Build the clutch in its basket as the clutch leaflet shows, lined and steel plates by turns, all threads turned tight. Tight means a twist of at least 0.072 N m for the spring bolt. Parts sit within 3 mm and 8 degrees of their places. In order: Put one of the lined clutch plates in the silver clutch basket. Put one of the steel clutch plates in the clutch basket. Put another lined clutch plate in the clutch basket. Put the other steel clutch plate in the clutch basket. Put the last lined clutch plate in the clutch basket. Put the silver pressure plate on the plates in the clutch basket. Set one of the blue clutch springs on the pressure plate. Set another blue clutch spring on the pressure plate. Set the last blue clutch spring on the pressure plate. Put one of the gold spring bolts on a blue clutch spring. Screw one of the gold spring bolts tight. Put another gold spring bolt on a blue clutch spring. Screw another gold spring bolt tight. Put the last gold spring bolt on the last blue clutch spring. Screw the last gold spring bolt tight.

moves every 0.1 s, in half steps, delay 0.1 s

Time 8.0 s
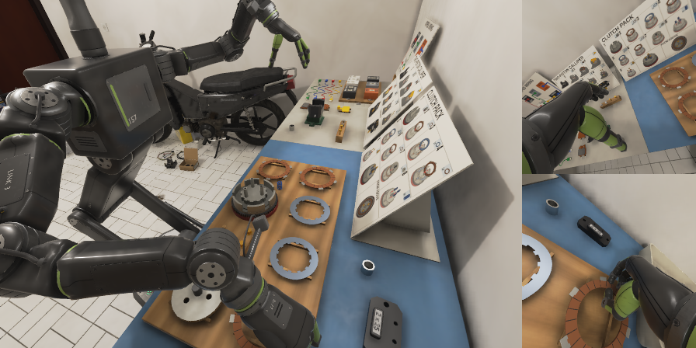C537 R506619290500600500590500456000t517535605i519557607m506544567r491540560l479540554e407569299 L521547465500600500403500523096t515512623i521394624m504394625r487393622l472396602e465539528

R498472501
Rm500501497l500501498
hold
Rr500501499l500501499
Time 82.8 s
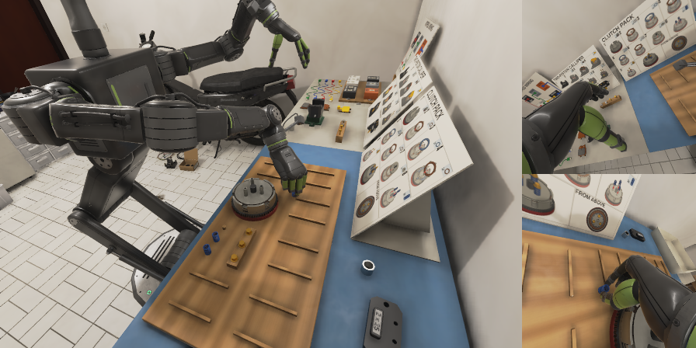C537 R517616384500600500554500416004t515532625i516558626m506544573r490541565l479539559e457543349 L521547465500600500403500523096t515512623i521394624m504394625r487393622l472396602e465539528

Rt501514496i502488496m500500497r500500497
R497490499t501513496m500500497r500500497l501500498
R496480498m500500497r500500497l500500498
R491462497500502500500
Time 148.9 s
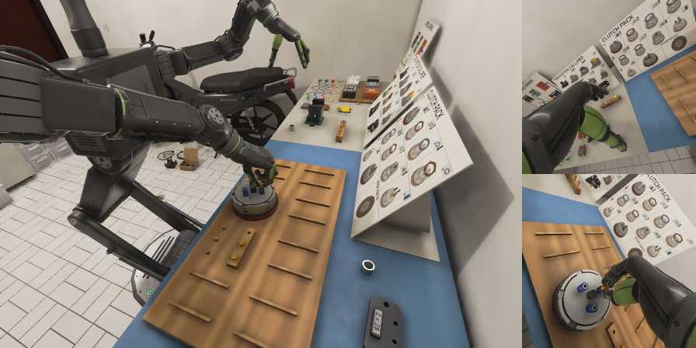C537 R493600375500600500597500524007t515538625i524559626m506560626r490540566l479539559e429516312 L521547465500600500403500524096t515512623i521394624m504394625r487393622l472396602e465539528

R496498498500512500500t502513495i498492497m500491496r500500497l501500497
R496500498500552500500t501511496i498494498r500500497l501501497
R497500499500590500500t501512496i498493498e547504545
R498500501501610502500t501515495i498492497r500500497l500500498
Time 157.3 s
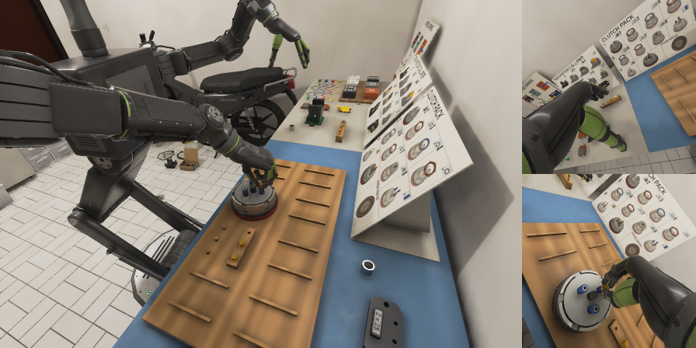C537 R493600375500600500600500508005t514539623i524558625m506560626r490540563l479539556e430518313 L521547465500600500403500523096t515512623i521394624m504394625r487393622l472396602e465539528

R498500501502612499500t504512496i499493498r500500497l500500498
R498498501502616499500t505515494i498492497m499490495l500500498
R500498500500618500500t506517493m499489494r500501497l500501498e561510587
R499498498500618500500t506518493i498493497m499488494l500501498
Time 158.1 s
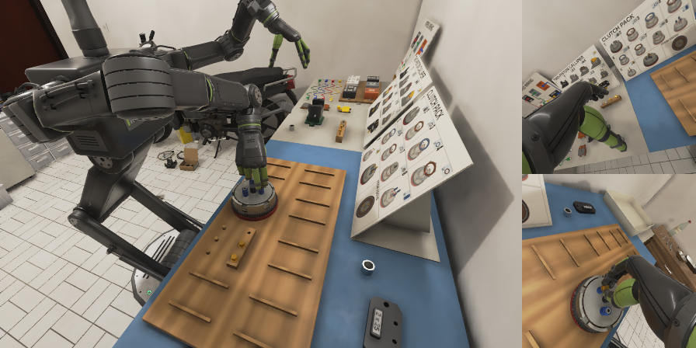C537 R493601376500600500495500400004t512539623i524556624m507559626r490541557l478541552e452524342 L521547466500600500403500523096t515512623i521394624m504394625r487393622l472396602e465539528

R494500494502616499500t509518493i498494498m499489495r499502499l500501499e516526535
R494500494502616499500t509519493e512516528
R495500496502616499500t509520492e506520513
R494500494503618501500i499495498
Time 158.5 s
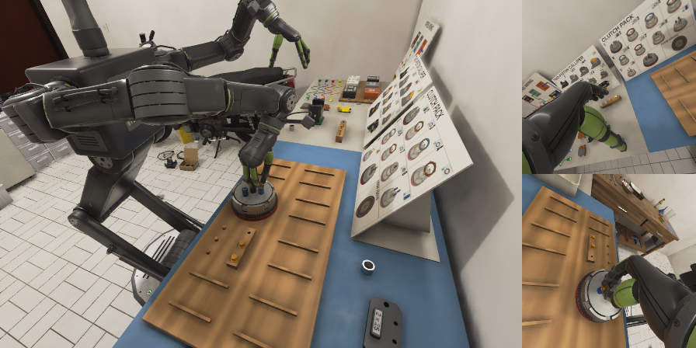C537 R494600375501600499421500439004t512538623i523555624m506558625r490543556l478542551e456530349 L521547465500600500403500524096t515512623i521394624m504394625r487393622l472396602e465539528

R494500494503618501500
R494502494502618499500
R494502494502618499500t512519492
R494500492501618497500
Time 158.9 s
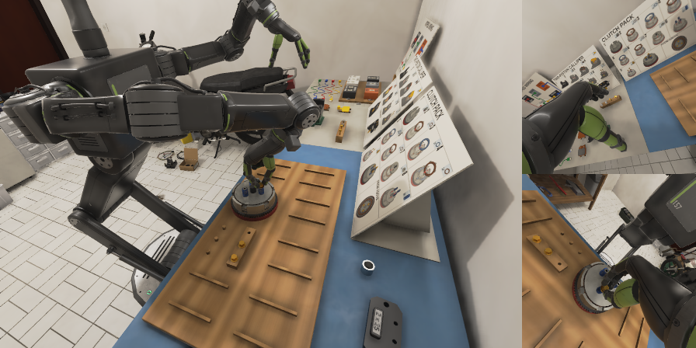C537 R493601376500600499402500521002t510538623i524555624m506556625r490543556l478542550e455535344 L521547465500600500403500523096t515512623i521394624m504394625r487393622l472396602e465539528

R494500492501618497500
R493500490503618498500t515518493i498494498m499493496
R493500490503620498500t509517494
R493500493501620497500t510517494i498493497m500491496
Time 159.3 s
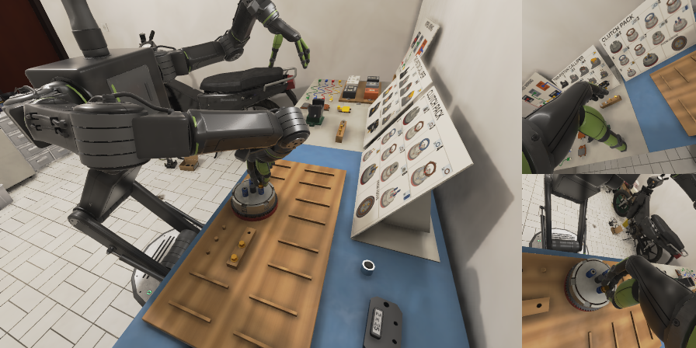C537 R493601375499600500453500588000t506541622i524555624m505556625r490543556l478542550e446535325 L521547465500600500403500524096t515512623i521394624m504394625r487393622l472396602e465539528

R494500494501618497500
R492498496503592498500
R492498496503546498500
hold
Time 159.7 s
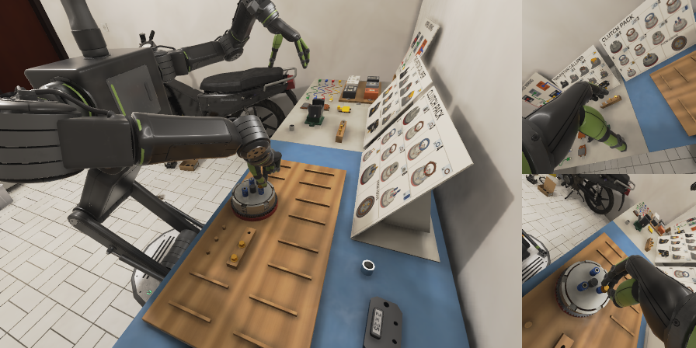C537 R493601375499600500524500597000t505545620i524555624m506557625r490543556l478542550e432528311 L521547465500600499403500523096t515512623i521394624m504394625r487393622l472396602e465539528

hold
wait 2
Rt512511497i498494498m499491496r500500501l500500501
Rt511501501i499500500m499498498r500498504l501499503
Rt508489503i500507501m500505499r500497508l501498507
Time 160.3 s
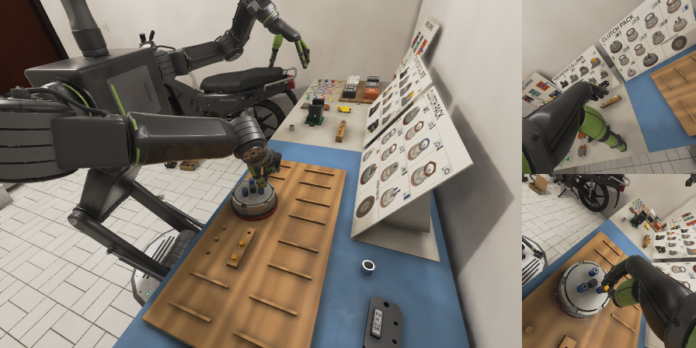C537 R493601375499600500526500596000t505545620i524555624m506557625r490543556l478542551e431528310 L521547465500600500403500524096t515512623i521394624m504394625r487393622l472396602e465539528

Rt508484503i501510501m500509500r500499505l500498505
Rt510484503i500510501m501509501r500500502l500499502
Rt506490502r500500502l500500502
R499498498t503497501i500502500m500501500
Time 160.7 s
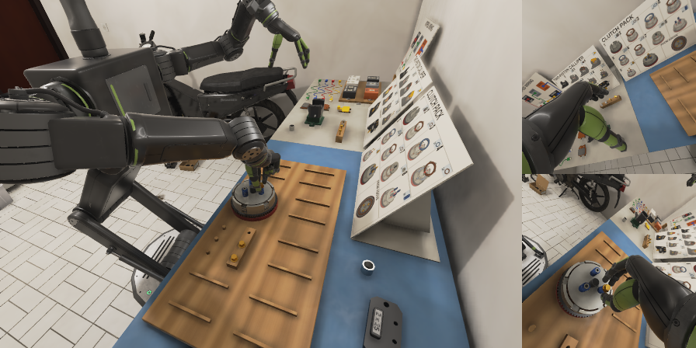C537 R492601375499600500526500597022t514529624i524565625m506566625r490541562l478539556e431528310 L521547465500600500403500524096t515512623i521394624m504394625r487393622l472396602e465539528

Rt500501500i500499500r500500502
R499490498r500500502l501500501
R498472497499494498500
R494464492499474498500l501500501
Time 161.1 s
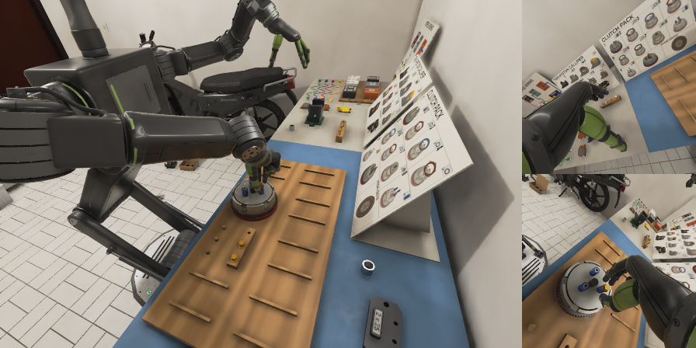C537 R493600375500600500525500597023t515528624i524565626m506566625r490541565l478540559e431527310 L521547465500600500403500523096t515512623i521394624m504394625r487393622l472396602e465539528

R491472480500442500500
R488486472501414502500
R488494467502398503500
R487500466502390503500e559520559
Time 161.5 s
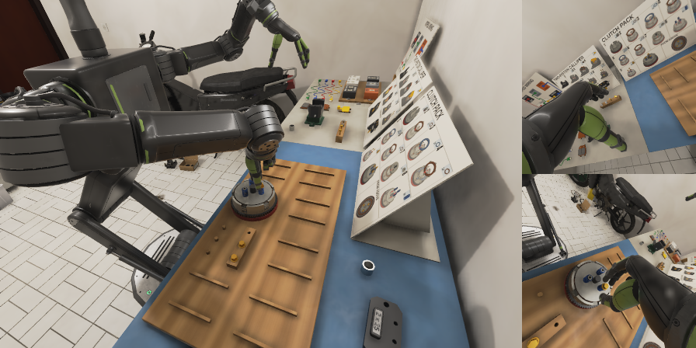C537 R491594370500600501478499597023t515528624i524565626m506566625r490541566l479540559e434530312 L521547465500600500403500523096t515512623i521394624m504394625r487393622l472396602e465539528

R485500467501386502500
R485498467499386503500
R485498467498386504500
R487498466498388504500e535488559
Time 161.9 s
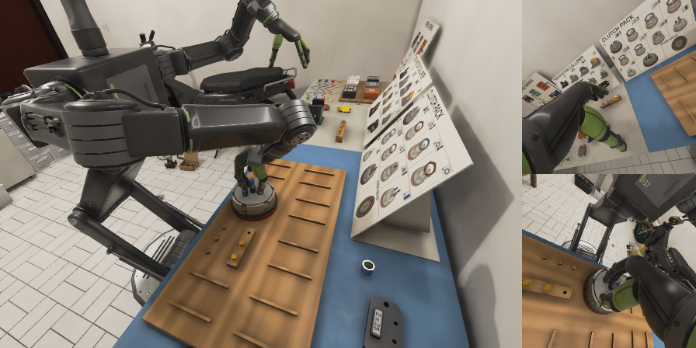C537 R489595363498600502413497549023t515528624i524565626m506566625r490541566l479540559e445533324 L521547465500600500403500524096t515512623i521394624m504394625r487393622l472396602e465539528

R487498466498388504500e523462552
R487500466498386504500e511454538
R485506464495386503500e502464518
R485516464495388503500e492472498
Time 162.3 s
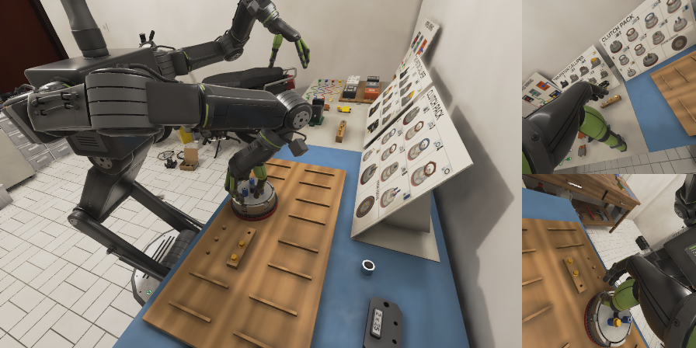C537 R486595356495600499405495468023t515528624i524565626m506566625r490541566l479540559e449527334 L521547465500600500403500523096t515512623i521394624m504394625r487393622l472396602e465539528

R485522464497388502500
R485526464496386501500
R485526464496388501500
R487526466496388501500
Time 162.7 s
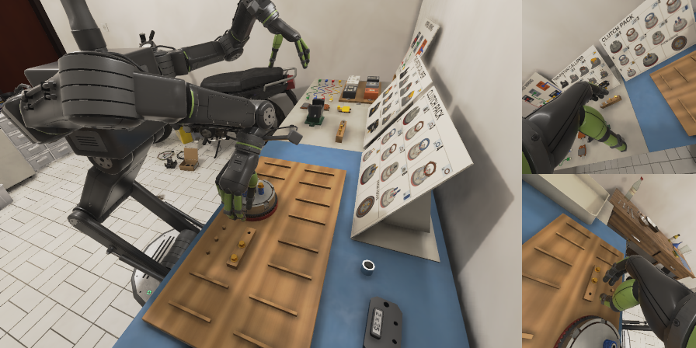C537 R484600348497600493461493408023t515528624i524565626m506566625r490541566l479540559e446522330 L521547465500600500403500523096t515512623i521394624m504394625r487393622l472396602e465539528

R487526466496388501500e450492437
R484526470496396501500e439518420
R485522474497414499500e431540416
R488522479498436497500e438548429
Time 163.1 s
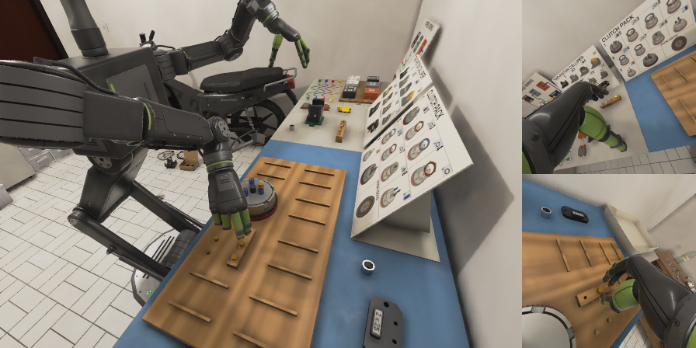C537 R481606341503600491538491408023t515528624i524565626m506566625r490541566l479540559e435521316 L521547465500600499403500524096t515512623i521394624m504394625r487393622l472396602e465539528

R493522486498460497500e459534457
R497516492499480498500
R498508497
hold
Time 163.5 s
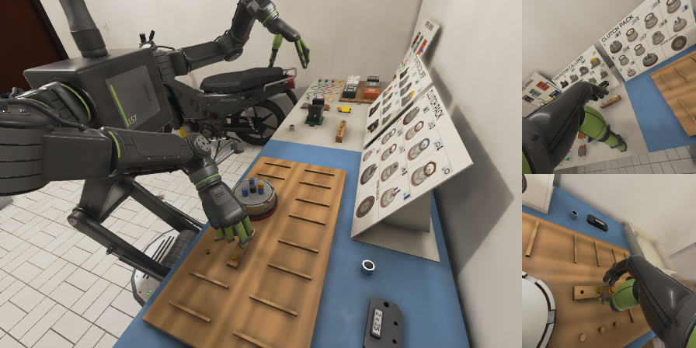C537 R480610339506599491560489421023t515528624i524565626m506566625r490541566l479540559e426528306 L521547465500600500403500523096t515512623i521394624m504394625r487393622l472396602e465539528

hold
hold
R500510500
R501520502
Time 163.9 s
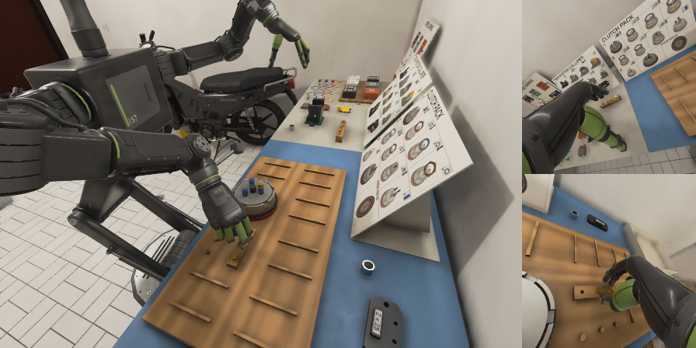C537 R480611338506599491560489421023t515528624i524565626m506566625r490541566l479540559e426528306 L521547465500600500403500524096t515512623i521394624m504394625r487393622l472396602e465539528

R498522501
R497516499e502522496
R499510498e498522494
R499506498e497520495
